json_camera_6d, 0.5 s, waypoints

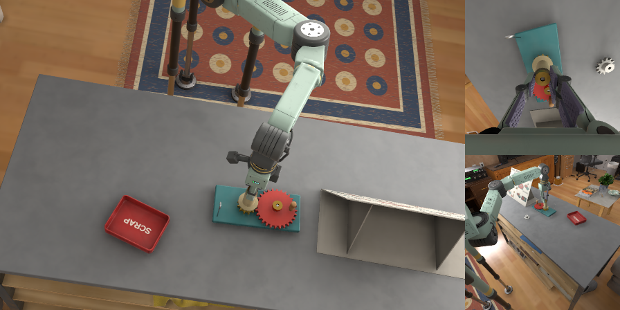R 53 88 1495, -13 48 87, 30 -82 49, 26. Base. Camera 1461, 13 -48 -87
{"arm": {"position": [0.053, 0.088, 1.495], "rotation": [-0.946, -0.321, 0.038, 0.297, -0.818, 0.492], "gripper": 0.026}, "base": [0.000, 0.000, 0.000]}

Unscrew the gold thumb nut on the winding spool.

{"arm": {"position": [0.052, 0.089, 1.495], "rotation": [-0.635, 0.632, -0.444, -0.762, -0.607, 0.226], "gripper": 0.017}, "base": [0.000, 0.000, 0.000]}
